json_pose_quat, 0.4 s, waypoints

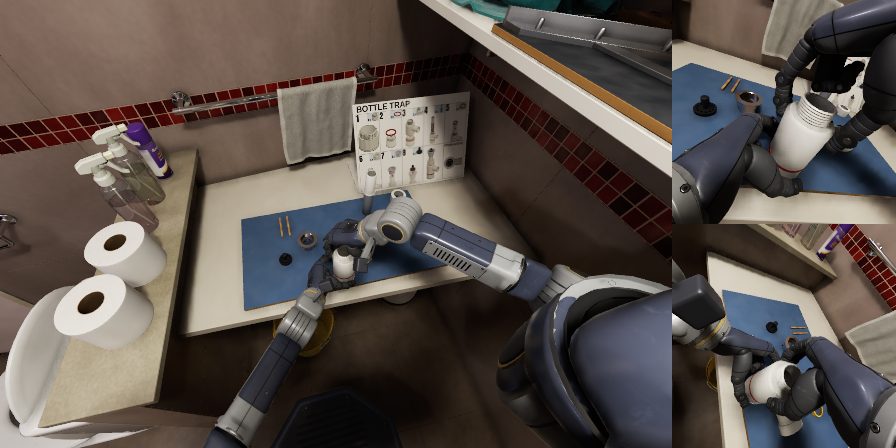R 449 -127 919, 0 -3 -100, 70 71 -3, 52, tips 16 12 124, 24 79 125, 6 79 125, -10 43 56, -22 42 51. L 451 -129 840, 21 -81 -55, -97 -25 0, 67, tips 15 -6 125, 24 -88 126, 6 -88 125, -10 -40 66, -21 -40 59. Base. Head -14 52. Camera 105 -20 1520, 60 -15 -79, -24 -97 0
{"right": {"position": [0.449, -0.127, 0.919], "rotation": [0.006, 0.381, 0.924, -0.016], "gripper": 0.052, "thumb": [0.016, 0.012, 0.124], "index": [0.024, 0.079, 0.125], "middle": [0.006, 0.079, 0.125], "ring": [-0.010, 0.043, 0.056], "little": [-0.022, 0.042, 0.051]}, "left": {"position": [0.451, -0.129, 0.840], "rotation": [0.292, 0.697, -0.537, 0.377], "gripper": 0.067, "thumb": [0.015, -0.006, 0.125], "index": [0.024, -0.088, 0.126], "middle": [0.006, -0.088, 0.125], "ring": [-0.010, -0.040, 0.066], "little": [-0.021, -0.040, 0.059]}, "base": [0.000, 0.000, 0.000], "head": [-0.246, 0.908]}

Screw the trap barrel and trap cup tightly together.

{"right": {"position": [0.450, -0.126, 0.921], "rotation": [0.009, 0.088, 0.996, -0.008], "gripper": 0.037, "thumb": [0.018, 0.049, 0.114], "index": [0.022, 0.060, 0.122], "middle": [0.006, 0.062, 0.120], "ring": [-0.010, 0.042, 0.056], "little": [-0.021, 0.041, 0.051]}, "left": {"position": [0.451, -0.129, 0.839], "thumb": [0.015, -0.005, 0.125], "middle": [0.006, -0.087, 0.125], "ring": [-0.010, -0.041, 0.066], "little": [-0.021, -0.039, 0.060]}, "head": [-0.243, 0.908]}
